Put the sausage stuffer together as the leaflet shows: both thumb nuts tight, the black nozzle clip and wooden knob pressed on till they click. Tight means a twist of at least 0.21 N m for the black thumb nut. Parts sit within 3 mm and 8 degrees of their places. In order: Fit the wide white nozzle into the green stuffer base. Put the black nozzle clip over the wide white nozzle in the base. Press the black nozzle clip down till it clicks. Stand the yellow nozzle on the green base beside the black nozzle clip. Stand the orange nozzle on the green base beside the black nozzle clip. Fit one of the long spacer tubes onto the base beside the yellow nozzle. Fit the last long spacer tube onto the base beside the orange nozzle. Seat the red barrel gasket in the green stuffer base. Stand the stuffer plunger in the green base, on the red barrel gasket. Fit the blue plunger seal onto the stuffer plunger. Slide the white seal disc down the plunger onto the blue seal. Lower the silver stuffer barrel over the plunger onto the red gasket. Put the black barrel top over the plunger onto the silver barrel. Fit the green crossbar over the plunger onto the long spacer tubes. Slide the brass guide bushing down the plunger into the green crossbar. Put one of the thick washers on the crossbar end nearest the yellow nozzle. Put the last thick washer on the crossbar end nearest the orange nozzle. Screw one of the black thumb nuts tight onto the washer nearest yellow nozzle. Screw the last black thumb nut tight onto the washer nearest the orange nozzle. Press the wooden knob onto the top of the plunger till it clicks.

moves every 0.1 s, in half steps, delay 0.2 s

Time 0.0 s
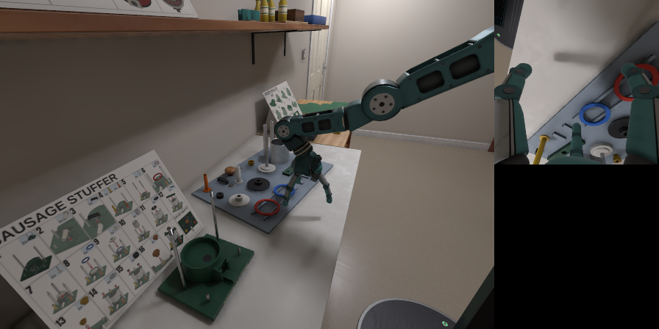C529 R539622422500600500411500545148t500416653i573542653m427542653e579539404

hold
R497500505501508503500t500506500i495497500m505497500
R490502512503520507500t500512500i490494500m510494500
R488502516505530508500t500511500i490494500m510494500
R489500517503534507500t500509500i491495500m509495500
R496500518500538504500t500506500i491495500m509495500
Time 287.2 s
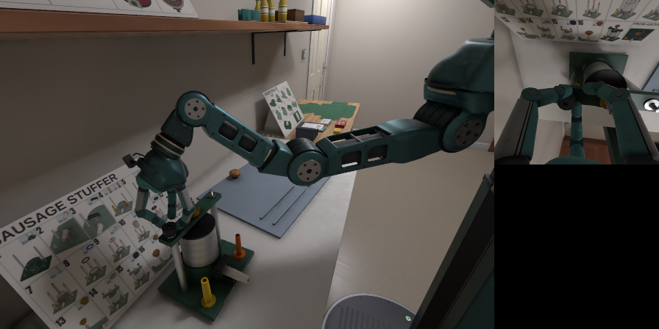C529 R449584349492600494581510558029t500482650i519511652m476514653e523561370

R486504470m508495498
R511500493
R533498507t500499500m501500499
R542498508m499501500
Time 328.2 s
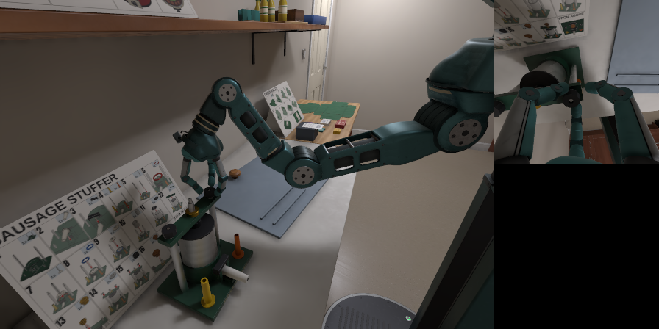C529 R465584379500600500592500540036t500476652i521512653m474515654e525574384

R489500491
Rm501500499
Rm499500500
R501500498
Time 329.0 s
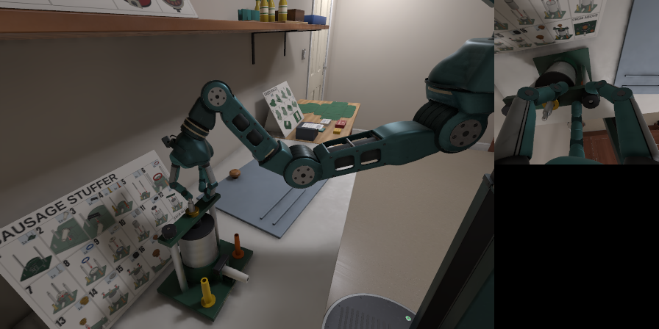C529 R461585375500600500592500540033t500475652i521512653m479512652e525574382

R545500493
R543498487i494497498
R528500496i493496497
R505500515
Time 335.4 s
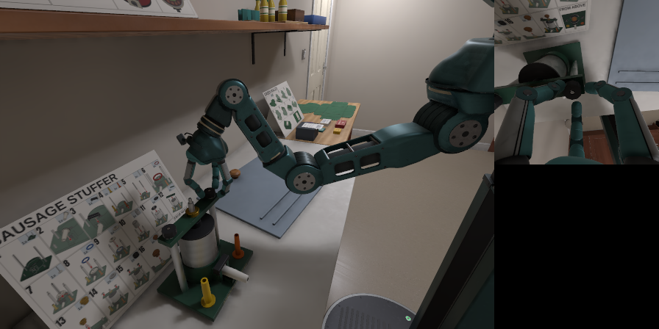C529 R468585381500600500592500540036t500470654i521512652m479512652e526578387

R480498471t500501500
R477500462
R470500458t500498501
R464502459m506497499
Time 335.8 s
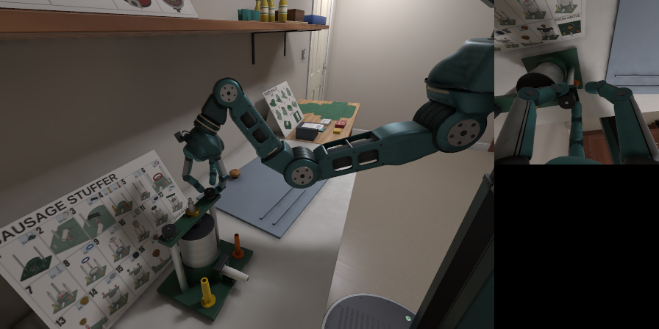C529 R466585382501600500592499540034t500477652i521512653m475514653e525575386

R471502470m508496498
hold
R503498502m501500500
hold
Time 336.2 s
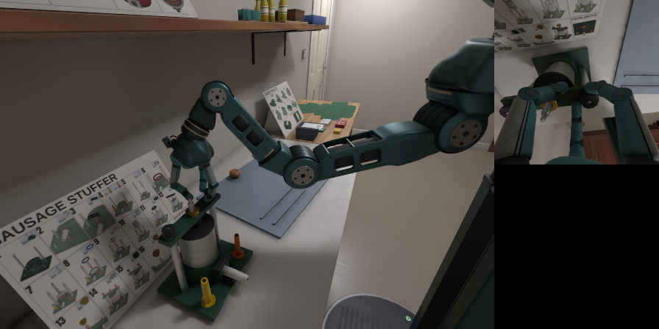C529 R460585374501600500592499540032t500475653i521512653m479512652e524572382

hold
hold
R498502499
R498502499
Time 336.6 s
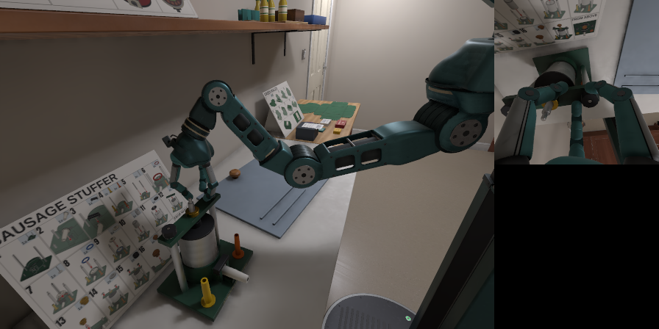C529 R461585375500600500592500540032t500475653i521512653m479512653e525573382

hold
R500500500
hold
hold
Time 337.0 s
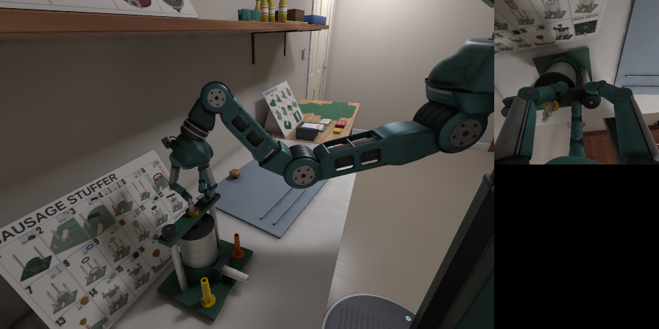C529 R460585375500600500592500540032t500475653i521512653m479512653e525572382

R514500500
R532500499
R539500498
R544500494
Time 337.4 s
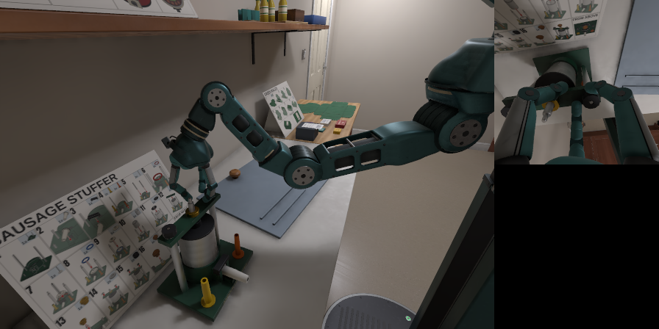C529 R462585375500600500592500540032t500475653i521512653m479512653e525575382

R553500491
R550496489i495497498
R522498502i493496498
R493502522i497498499
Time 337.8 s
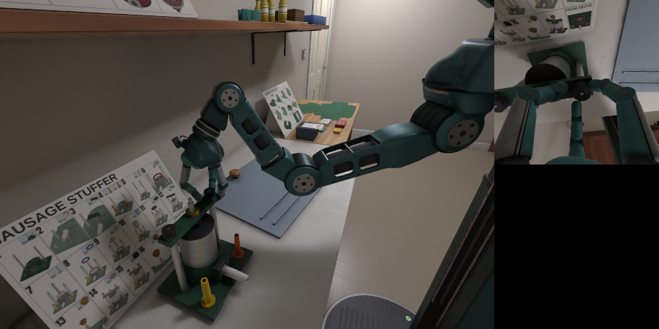C529 R470585375499600500592501540035t500475653i525514654m479512653e527580382

R479504537i499500500
R482500540i501501500
R487498544t500503499
R489498540
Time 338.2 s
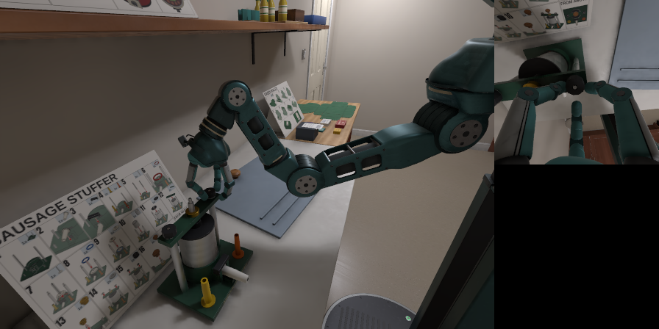C529 R469585377500600500591500540034t500472654i520512652m479512653e527579385

R485500517t500506498
R482500484
R479500466t500501500
R472500459t500499500
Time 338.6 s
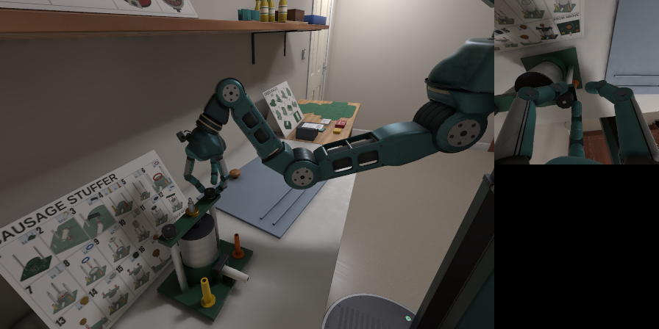C529 R466585384500600500592500540032t500476652i521512652m479512653e526576387

R464500449
R461502445
R479504466m508495497
R512502500
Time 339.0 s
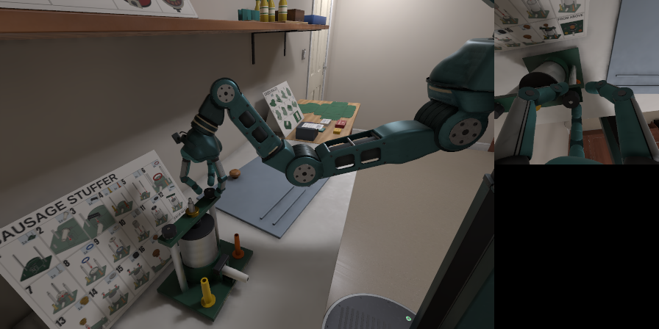C529 R463584378500600500591500541037t500475652i521512652m473516654e525573383

R535496524m501499499
R536496522499498502500
R524498510500488500500m499500500
R506500501501474498500
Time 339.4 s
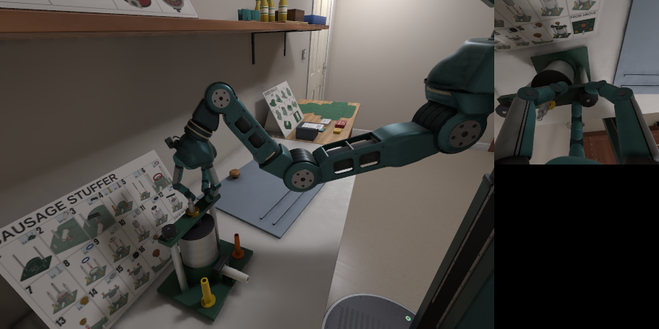C529 R465585377500600500592500540033t500475652i522513652m479512652e526577384

R498502499501468498500
R498502499498466499500
R502498501498466499500
R502496501500466500500
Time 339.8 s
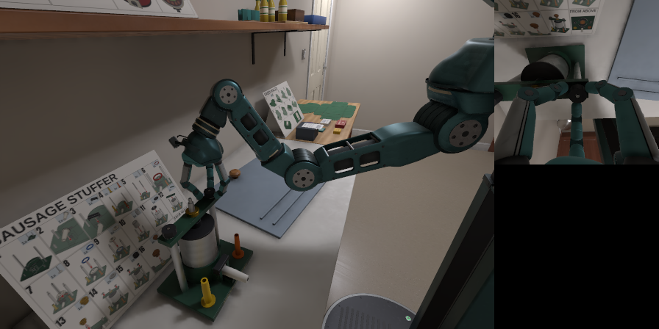C529 R466585378500600501583500556033t500475652i522513652m478512652e526576386

R501500498500466500500
R498502499500466500500
R499500502500466500500
R499498502499468502500
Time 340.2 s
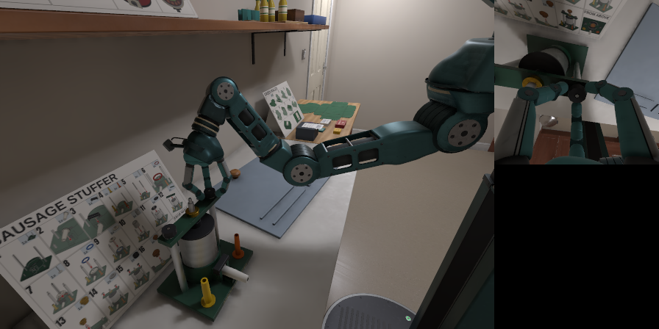C529 R467585378500600500567499574033t500475652i522513652m478512652e525573388

R500500500497480501500
R501500498
hold
hold
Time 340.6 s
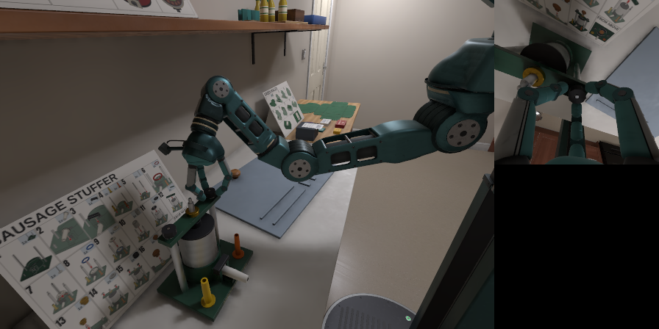C529 R466585378500600500552500585033t500475652i522513652m478512652e525572389

hold
hold
R502498501
R503498502
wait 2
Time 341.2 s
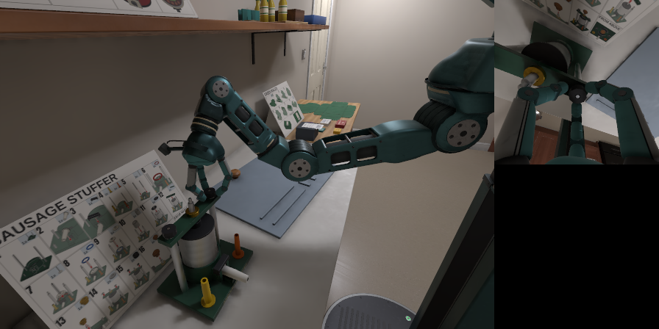C529 R467585378500600500552501585033t500475652i522513652m478512652e525572389

hold
Rt500504500i496498500m503498500
hold
Rt500504500i496498500m503498500
Rt500499500i501500500m504498500
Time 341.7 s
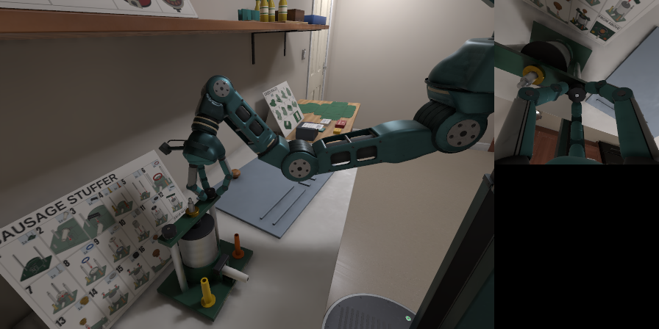C529 R467585378500600500552501585029t500478652i520511652m480511652e525572389

Rt500499500
Rt500505498i493496497m505497498
Rt500514494i482490491m515491491
Rt500514494m515491491
Rt500515493i481489489m518490489
Rt500517492i478487487m521488487
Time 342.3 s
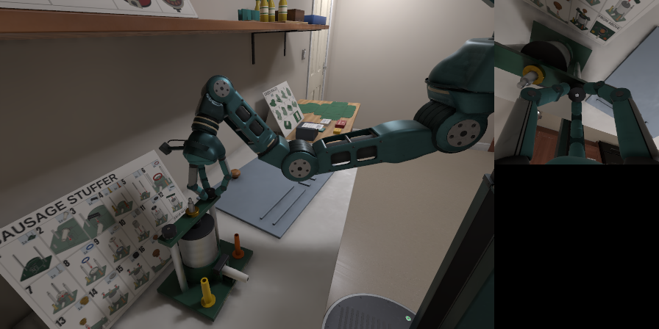C529 R467585378500600499552501585023t500480652i518510652m483510651e525572389

Rt500519491i476487486m522487486
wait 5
R498498499
hold
hold
R498498499500514500500t500522488i472485481m526485482
R498498499500528500500t500525486i469483478m529483479
R500498500500534500500t500526485i468482477m530482477
R501498498500534500500i469483478
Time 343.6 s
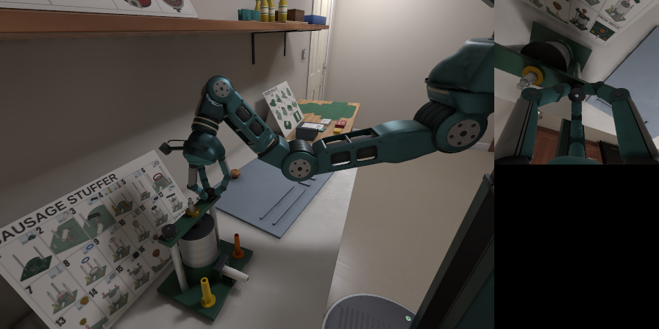C529 R467585378500600499557500582023t500480652i517510651m483510651e525573389

R499498497503536499500i469483478
R499496497503534499500
R501496498500528500500
R500498500499520502500t500525486i468483477m531482477
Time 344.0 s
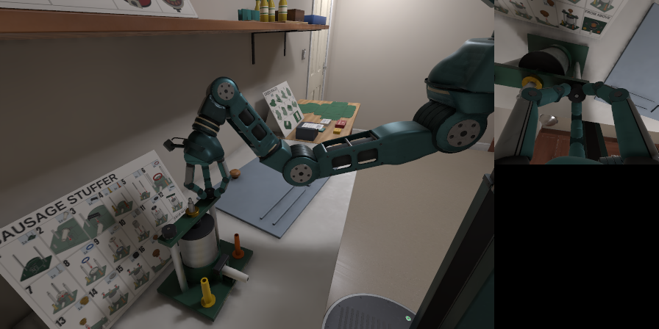C529 R467585378500600500575500566022t500481651i517510651m483510651e525575387

R500498500500514500500
R503498499500498500500t500524487i468483477
Ri467483477
Rt500523487i467483477
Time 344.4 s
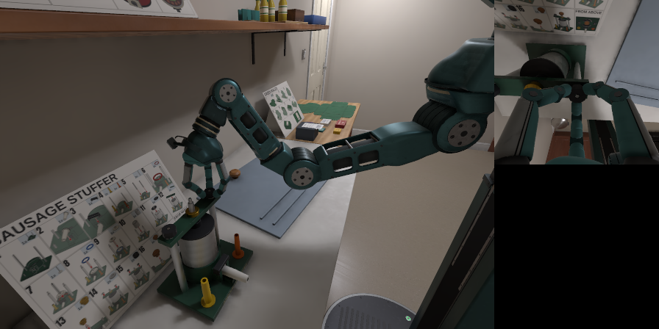C529 R466585378500600500582500558022t500482651i518510652m483510651e526576386

Ri467483477
Ri467483477
Ri467483476
R502498501500506500500i467484476
R502498501500512500500i466484476
R502498501500514500500i466484476m532482477
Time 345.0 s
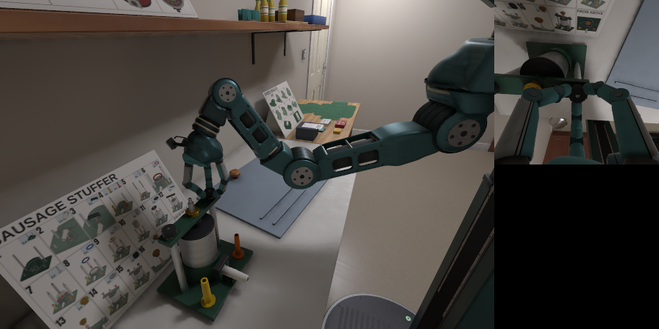C529 R466585378500600500580500560022t500482651i518510652m483510651e526576386

R502498501500514500500i466484476m532482477
R503498499500510500500i466484476m532482477
Ri466484476m532482477
Ri466485476m532483477
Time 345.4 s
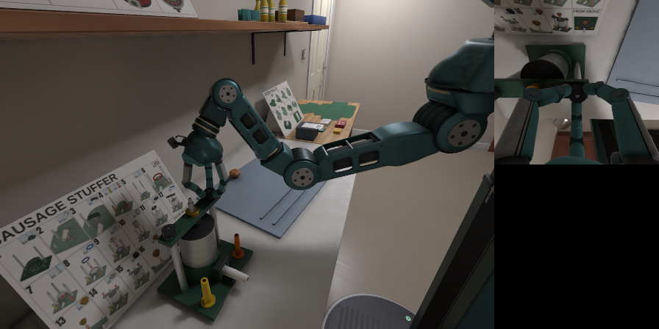C529 R466585378500600500584500554022t500482651i518510652m483510651e526576386

Ri466485476m532483477
Rt500518490i472487482m527486483
Rt500507497i488495495m511494495
Rt500499500i500500501m500500501
Rt500499500i501500500m499500500
Rt500498500i501501500m499501500
Rt500499499i501501499m498501499
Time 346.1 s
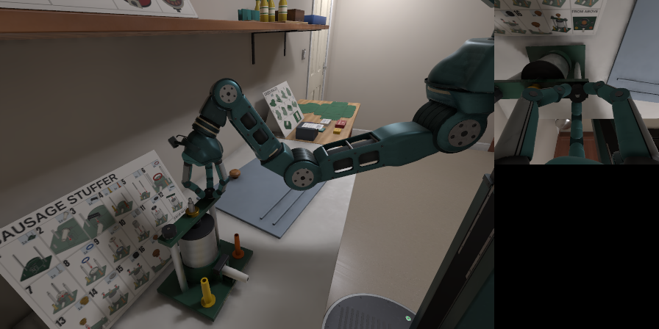C529 R467585378500600500585500553026t500480651i520511653m481511653e526576386

R502500501t500498499i501501499m498501499
Ri501501499
hold
R500490500
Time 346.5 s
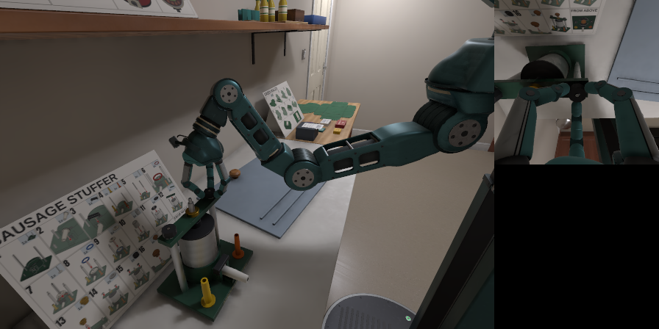C529 R467585378500600500585500552030t500478651i521512652m480512651e526576386

R500478500
R500472500
R500476500t500498501m499501501
R500484500t500497502i501501501
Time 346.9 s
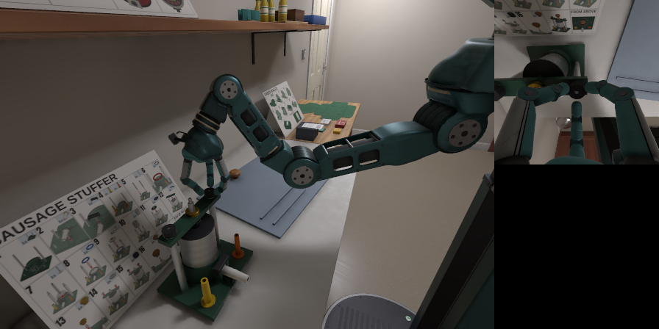C529 R467581378500600500585500552031t500477651i522512652m479512651e525574386

Rm498501501
Rt500498501
hold
hold
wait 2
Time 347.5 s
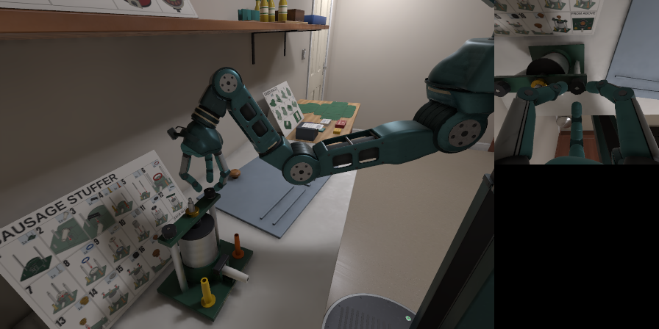C529 R467579378500600500585500552035t500474653i523513653m478513652e525572386

hold
R500502500
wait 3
R501494524500506500500t500495500i504502500m496503500
R504490550500512500500t500489500i509505500m491505500
R507492580500518500500t500487500i512507500m488507500
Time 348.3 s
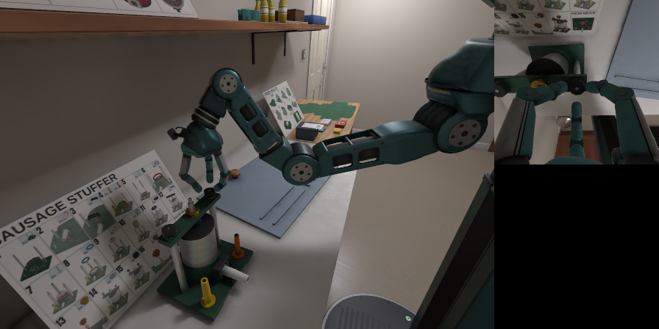C529 R467580378500600500585500552036t500474653i523513653m477513652e525572386

R508498600500522500500
R509508610500526500500t500495500
R509518610500528500500
R510528608500528500500
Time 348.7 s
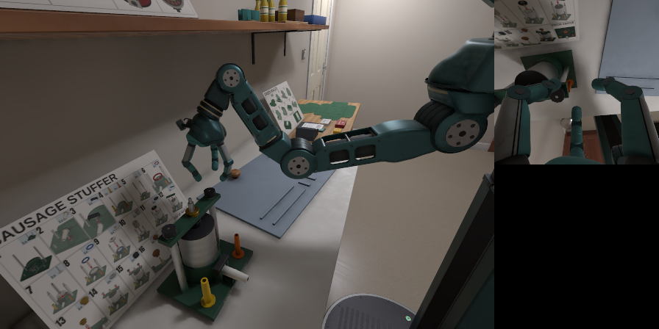C529 R468578395500600500592500540062t500461653i534520653m466520652e526572397

R510536608500528500500
R509540607500528500500
R508544604501528498500
R507546601502528501500
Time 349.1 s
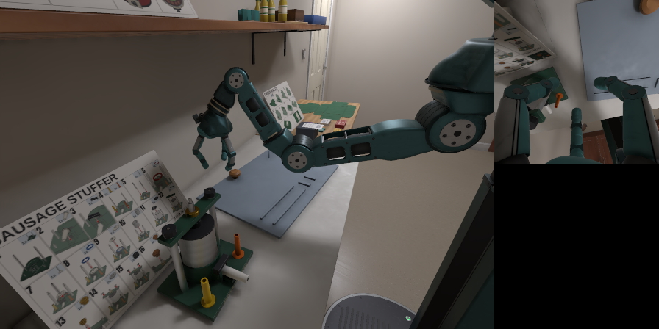C529 R470585418500600499598500520064t500460653i535520653m465520652e530576409

R508548600502528501500
R508550600502526501500
R508550600502526501500
R508552600502526501500
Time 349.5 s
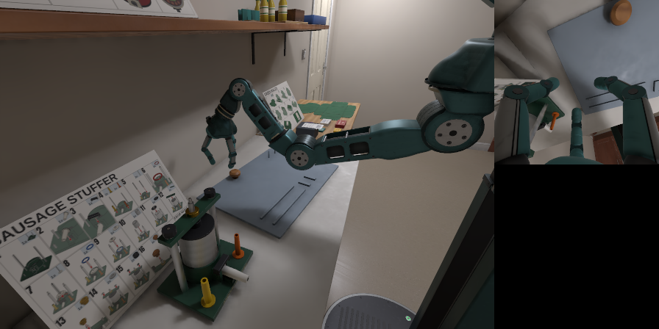C529 R472594439500600499600500500064t500460653i535520653m465520652e536579419

R509552598500526500500
R508554600500526500500
R508552597502524501500
R507550587502522501500
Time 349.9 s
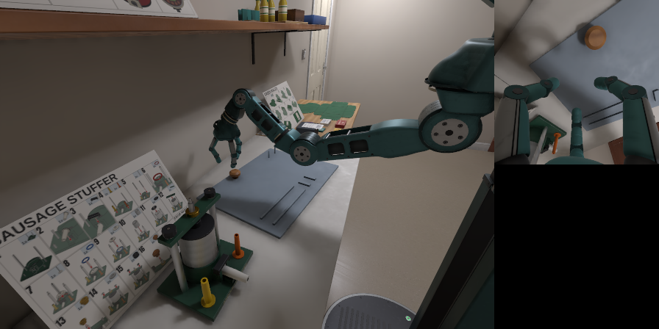C529 R474605460500600499598499482064t500460653i535520653m465520652e540579427

R505546574502520501500
R504540547502516501500
R499532521
R498522503
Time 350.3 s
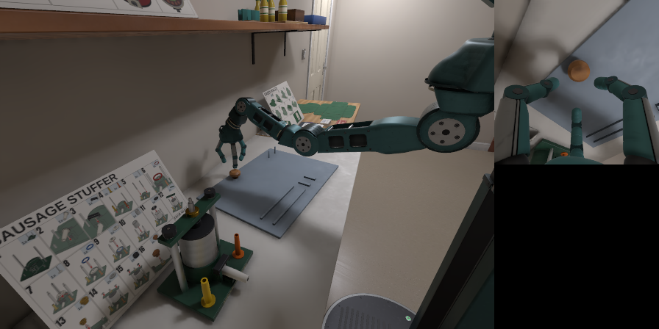C529 R475616477501600499594499467064t500460653i535520653m465520652e542574433

R498514499502500501500
hold
hold
hold
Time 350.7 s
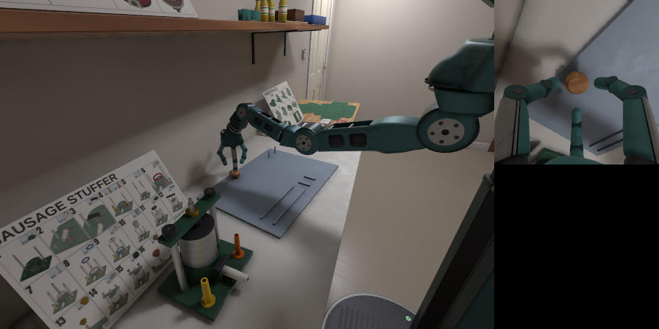C529 R475620478500600500594500465064t500460653i535520653m465520652e543576432

hold
R500520500500502500500t500502500i498499500m502499500
R500540500t500507498i492495498m508495498
R500546500t500502500i497499500m502499500
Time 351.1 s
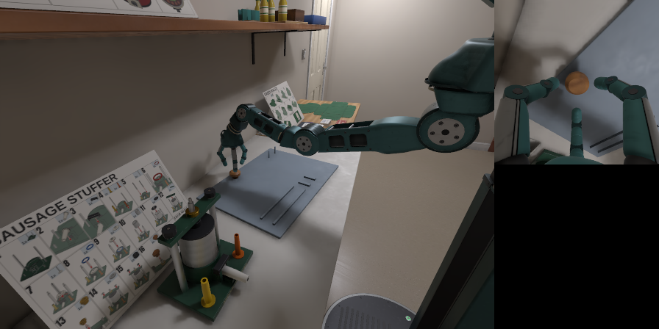C529 R475621478500600500593500464064t500460653i535520653m465520652e543576432

R500534500t500507499i491495498m508495498
R500524500t500498501i503501501m497501501
R500516500
R500506500
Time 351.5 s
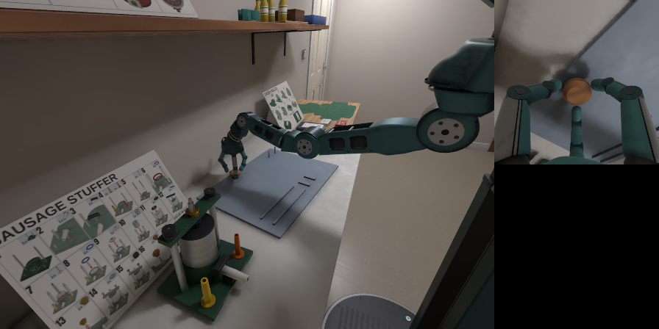C529 R475629478500600500593500464050t500466652i528516652m471517651e543578432

hold
hold
Rt500503500i497498500m502499500
Rt500505500i495497500m504498500
Rt500505500
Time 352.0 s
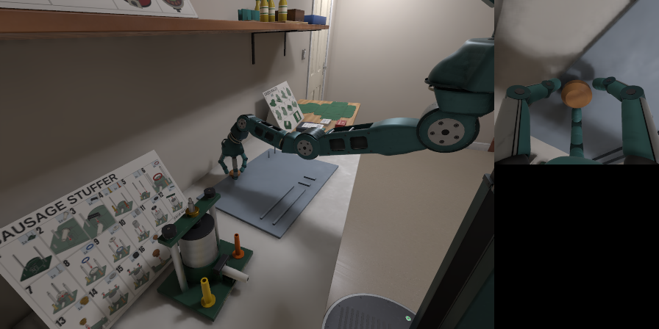C529 R475630478500600500593500464058t500463653i532519653m467519652e544579432

Rt500505500i495497500m504498500
Rt500505500i495497500m504498500
Rt500505500i495497500m504498500
Rt500506498i493496497m506496498
Rt500518493i478487489m522488490
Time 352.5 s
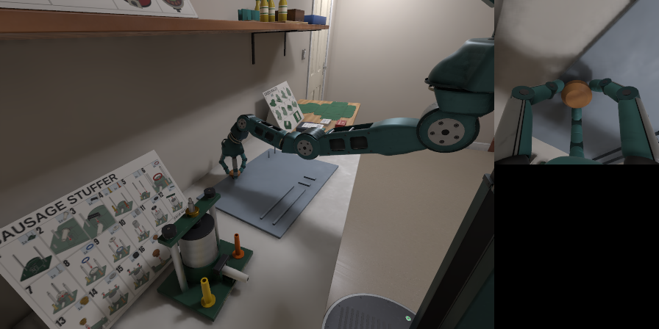C529 R475630478500600500593500464047t500469653i527516653m472516653e544579432

Rt500529486i465480478m534480479
Rt500532483i462478473m538478475
Ri462478474m537479476
Rt500530484
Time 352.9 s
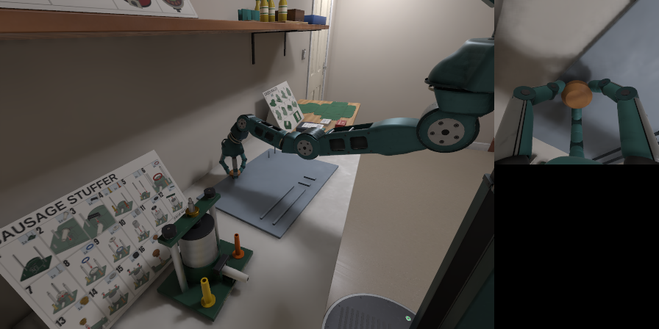C529 R475630478500600500593500464043t500471652i526515652m474515651e544579432

hold
hold
R500476500
R499450494500496500500
R496430469502490501500
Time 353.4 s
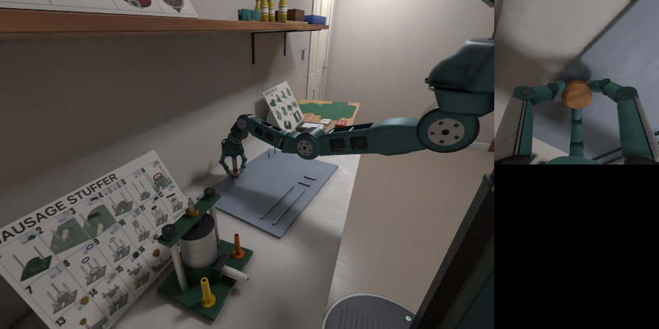C529 R475629478500600500593500464043t500471652i526515652m474515651e544579432

R493428439500482500500
R489432415498478499500
R484436405499476497500
R486444399499476497500
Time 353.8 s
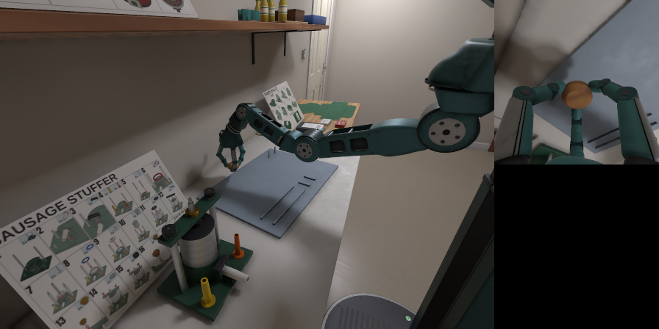C529 R474614468499600500597501474043t500471652i526515652m474515651e542580428

R487446397498476499500
R485448396498476499500
R485450396498474499500
R484452393498474499500
